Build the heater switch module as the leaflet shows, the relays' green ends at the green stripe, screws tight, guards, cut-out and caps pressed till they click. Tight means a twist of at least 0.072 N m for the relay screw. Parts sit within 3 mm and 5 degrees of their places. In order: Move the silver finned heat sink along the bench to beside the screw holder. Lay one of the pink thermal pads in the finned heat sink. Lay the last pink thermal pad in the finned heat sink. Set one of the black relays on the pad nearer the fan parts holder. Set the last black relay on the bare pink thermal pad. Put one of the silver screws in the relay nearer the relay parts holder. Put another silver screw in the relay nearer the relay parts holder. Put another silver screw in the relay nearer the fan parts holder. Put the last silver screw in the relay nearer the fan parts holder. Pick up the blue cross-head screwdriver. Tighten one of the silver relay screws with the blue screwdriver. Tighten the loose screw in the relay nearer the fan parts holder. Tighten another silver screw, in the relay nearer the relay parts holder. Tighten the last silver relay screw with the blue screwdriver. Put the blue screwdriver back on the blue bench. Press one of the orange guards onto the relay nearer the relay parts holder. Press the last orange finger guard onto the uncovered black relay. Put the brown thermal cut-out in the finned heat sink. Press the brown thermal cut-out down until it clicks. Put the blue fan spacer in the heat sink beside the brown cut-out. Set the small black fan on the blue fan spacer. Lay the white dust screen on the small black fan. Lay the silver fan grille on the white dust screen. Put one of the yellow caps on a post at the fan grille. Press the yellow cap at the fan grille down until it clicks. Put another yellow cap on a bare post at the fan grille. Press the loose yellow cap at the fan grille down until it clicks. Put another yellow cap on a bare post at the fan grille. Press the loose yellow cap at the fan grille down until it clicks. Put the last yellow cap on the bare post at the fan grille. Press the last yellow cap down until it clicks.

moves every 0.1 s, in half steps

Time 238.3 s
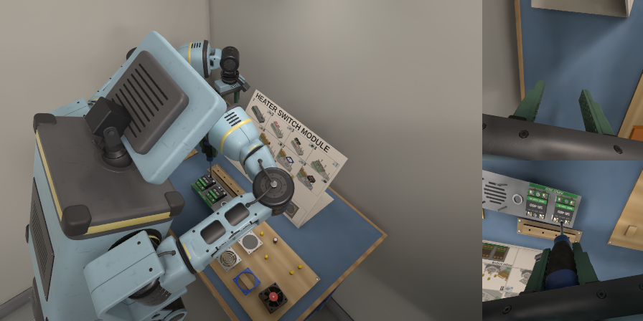C550 R484694422503600506410500544029e526653357 L496713504500600500415500447051e420661496

R501508497500590500500e489458497
R503506496500614500500e490468499
R503506496498620501500
R501506497498620501500e489478504
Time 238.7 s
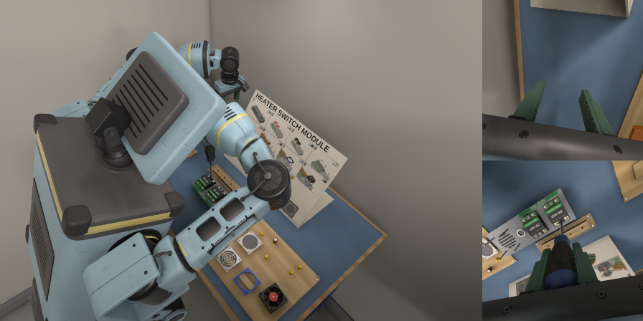C550 R484694422506600502473500596029e524646357 L496713504500600500415500447051e420662496

R500506496498620501500
R499506494500620500500e488474502
R497506495498622501500
R498506496498620501500
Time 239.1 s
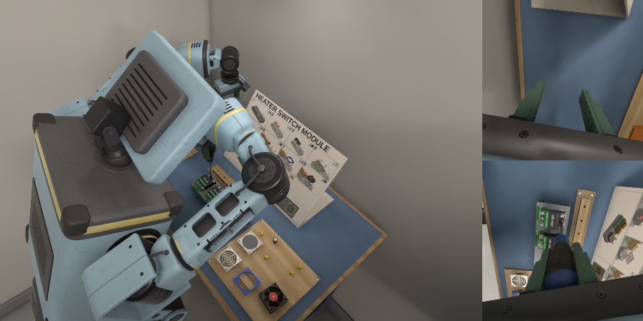C550 R484694421505600497558499581029e521640357 L496713504500600500415500447051e420661496

R496506497498618501500
R496506497498614501500
R496506497498610501500
R496506497499610503500
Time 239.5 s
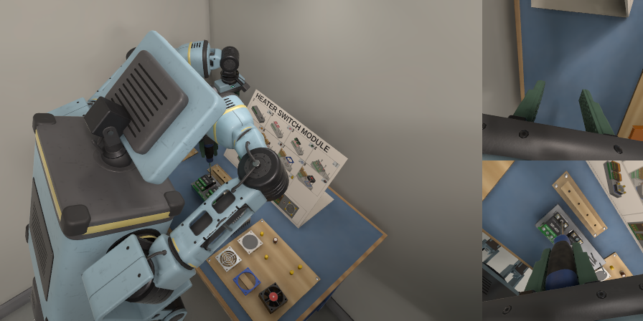C550 R483694421501600494599500511029e519636357 L496713504500600500415500447051e420661496

R496506500499614503500
R496506500498618501500
R495506503498620501500e486470492
R496508502499620503500
